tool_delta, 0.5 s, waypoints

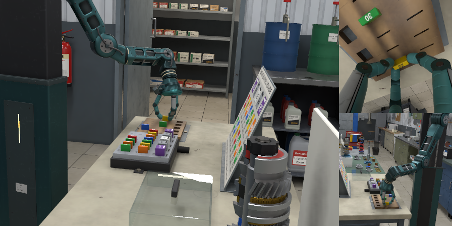R 19 441 1683, 0 100 1, -38 0 93, 22, tips 0 -12 153, 28 16 152, -11 7 153. Base. Camera 480, 1 25 97, 100 -5 0

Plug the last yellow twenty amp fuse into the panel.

R500499473500500500481t500518490i479488491m523487484 B500500500
